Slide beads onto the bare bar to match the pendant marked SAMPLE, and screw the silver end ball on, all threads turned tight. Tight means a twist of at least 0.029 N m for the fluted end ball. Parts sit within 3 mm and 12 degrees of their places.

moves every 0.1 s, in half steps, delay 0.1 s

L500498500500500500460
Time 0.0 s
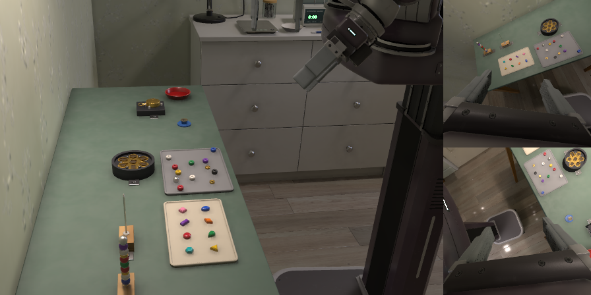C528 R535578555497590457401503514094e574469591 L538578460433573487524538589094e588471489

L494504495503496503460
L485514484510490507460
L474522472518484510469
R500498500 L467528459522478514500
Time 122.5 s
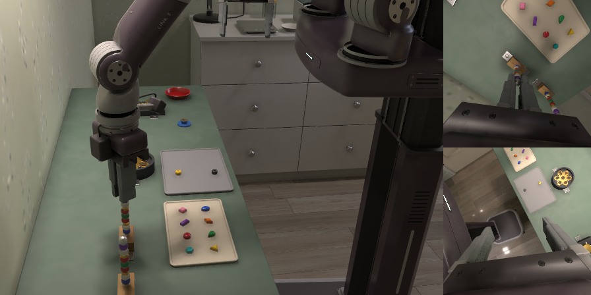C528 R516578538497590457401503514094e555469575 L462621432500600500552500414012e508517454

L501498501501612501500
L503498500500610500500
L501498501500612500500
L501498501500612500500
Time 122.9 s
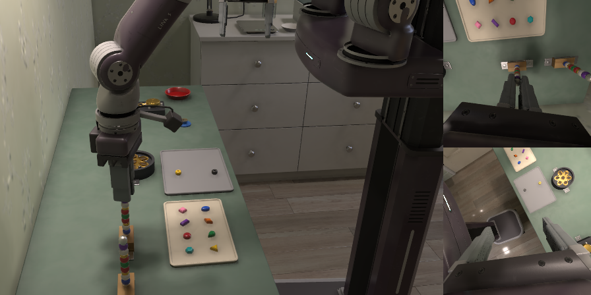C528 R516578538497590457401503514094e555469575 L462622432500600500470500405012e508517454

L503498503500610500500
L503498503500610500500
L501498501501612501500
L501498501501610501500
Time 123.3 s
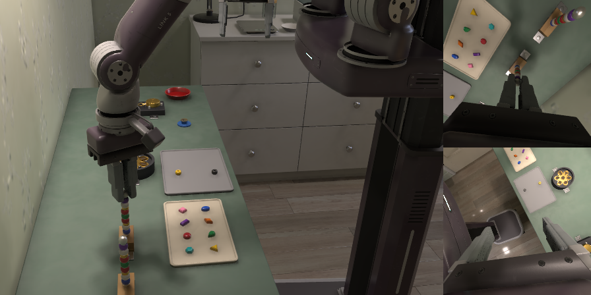C528 R516578538497590457401503514094e555469575 L462622432500600500409500459012e508517454

L501498501500610500500
L501498501500612500500
L501498501500610500500
L503498503501612501500
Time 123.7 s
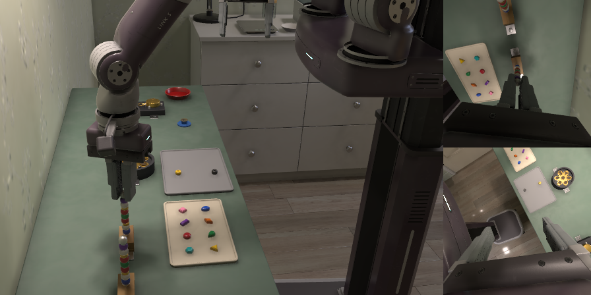C528 R516578538497590457401503514094e555469575 L462622432500600500408500539012e508517454

L503498503501604501510
L503498500500566500507
L501496501500522500500
L501496501
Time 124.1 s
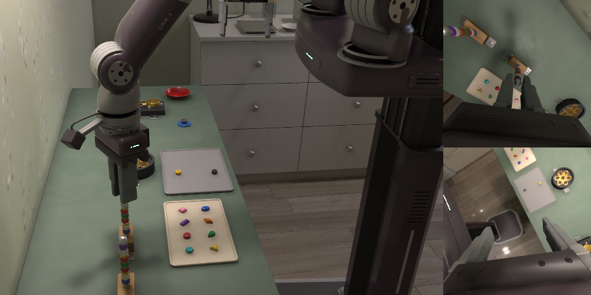C528 R516578538497590457401503514094e555469575 L462622432500600500439500579019e508517454

hold
L501498501
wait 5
L503496503
hold
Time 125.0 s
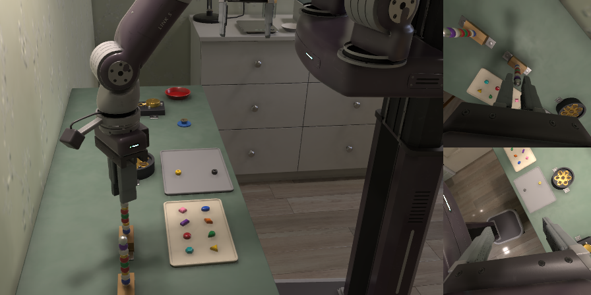C528 R516578538497590457401503514094e555469575 L462621432500600500438500579019e508517454

hold
L501498501
L501498501500492500500
L501498501500454500500
L501498501499412501500
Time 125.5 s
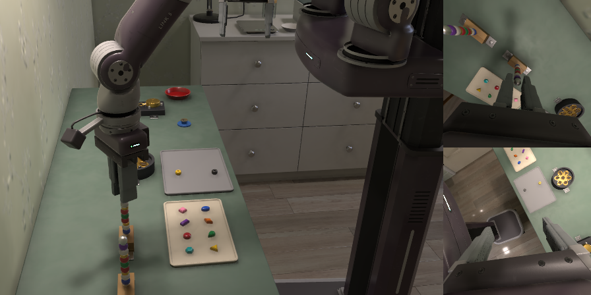C528 R516578538497590457401503514094e555469575 L462621432500600500433500574019e508517454

L501498501497392500500
L501498501499388499500
L503498503500390500500
L503498503500388500500
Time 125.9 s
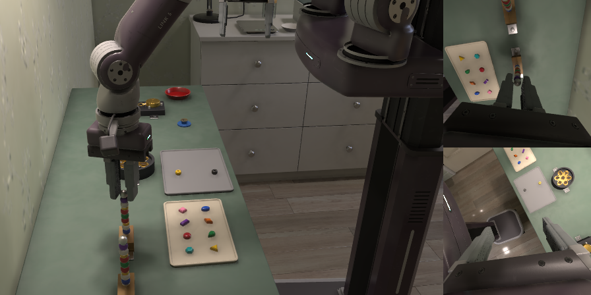C528 R516578538497590457401503514094e555469575 L462621432500600500400500494019e508517454

L501498501500388500500
L501498501499388499500
L503498503499388499500
L503498503500388500500
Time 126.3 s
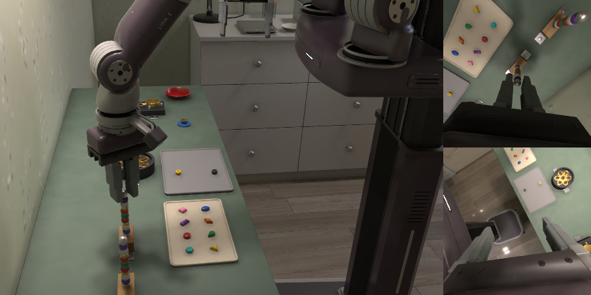C528 R516578538497590457401503514094e555469575 L462621432500600500430500429019e508517454

L501498501499390501500
L503496500499388499500
L501496501500388500500
L501498501500390500500
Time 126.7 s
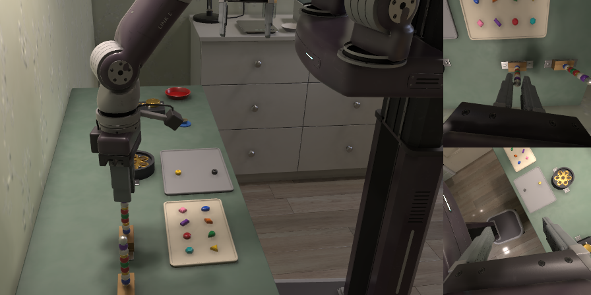C528 R516578538497590457401503514094e555469575 L462621432500600500517500401019e508517454

L501498501500390500500
L501498501499388499500
L501498501497388500500
L503498503499390501500
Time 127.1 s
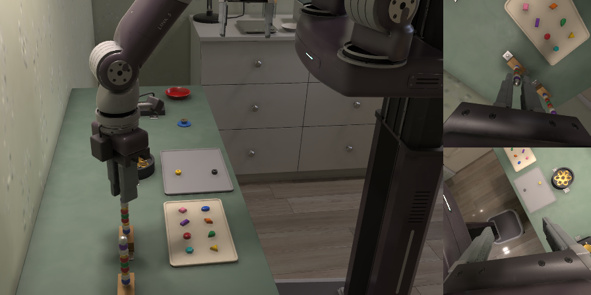C528 R516578538497590457401503514094e555469575 L462621432500600500584500446019e508517454

L503498503500388500500
L501498501500388500500
L501498501499390501500
L501498501499390501500
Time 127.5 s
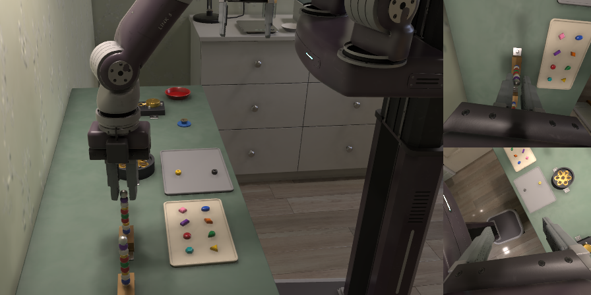C528 R516578538497590457401503514094e555469575 L462621432500600500596500527019e509517454

L501498501500390500500
L501496501500390500500
L501498501499388499500
L501498501499396499500
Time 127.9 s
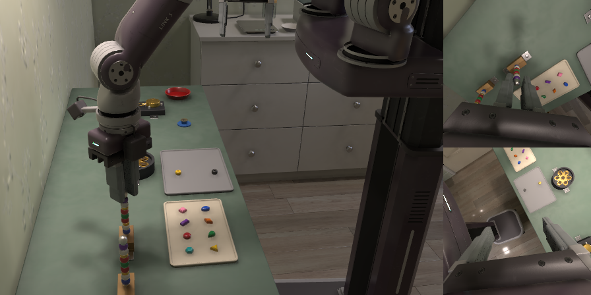C528 R516578538497590457401503514094e555469575 L462621432500600500545500589019e508517454

L503498503500434500500
hold
hold
L501496501499500501490
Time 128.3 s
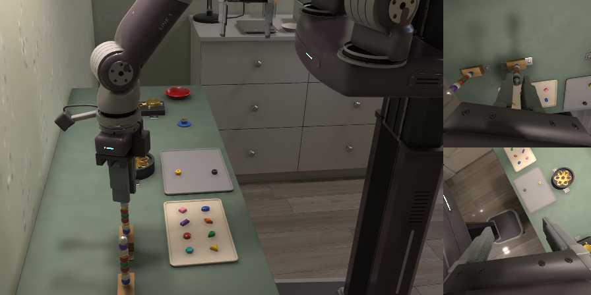C528 R516578538497590457401503514094e555469575 L462622432500600501517499598019e509517454

hold
L501498501
hold
hold
L501498501500500500496
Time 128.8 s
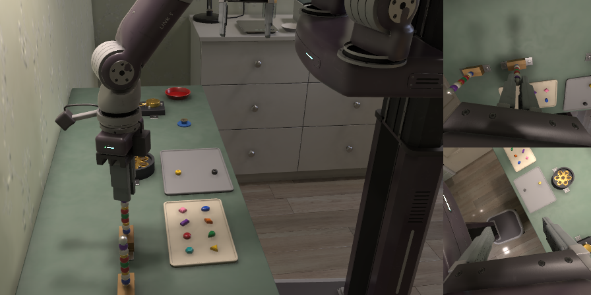C528 R516578538497590457401503514094e555469575 L462621432500600500517500599012e509517454

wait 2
L501498501500548500500
L501498501500594500500
L501498501500608500500
L501498501500608500500
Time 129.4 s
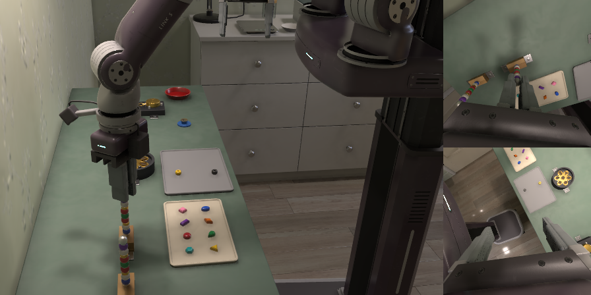C528 R516578538497590457401503514094e555469575 L462621432500600500558500581012e509517454

L501498501501612501500
L501498501501612501500
L504498501500610500500
L503498503500610500500
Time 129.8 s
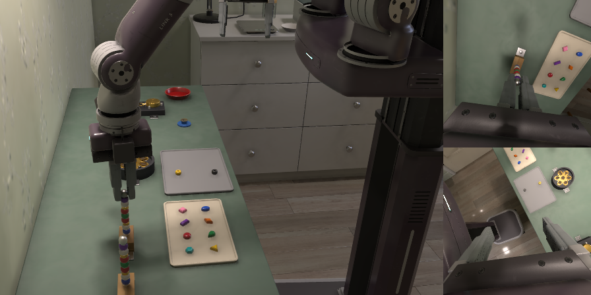C528 R516578538497590457401503514094e555469575 L462621432500600500599500512012e509517454

L501498501501612499500
L501498501501610499500
L501498501500612500500
L501498501500614500500
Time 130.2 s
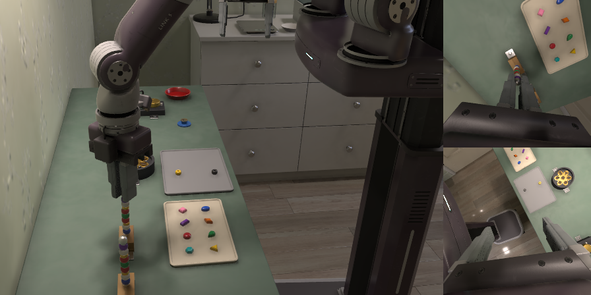C528 R516578538497590457401503514094e555469575 L462621432500600500575500434012e509518454

L501498501501610501500
L501498501501612501500
L503498503500610500500
L503498503500610500500
